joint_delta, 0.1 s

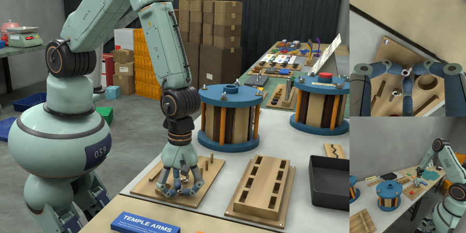R joints 19 35 115 6 24 155, 396 -143 11, -1 0 -100, -100 -1 1, 23, tips 0 -19 132, 17 10 132, -17 10 132. Torso joints 270. Base. Camera 698 -905 516, -36 87 -33, 92 38 0

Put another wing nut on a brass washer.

R500506500501493498493t500504500i497498500m503498500 B500500500
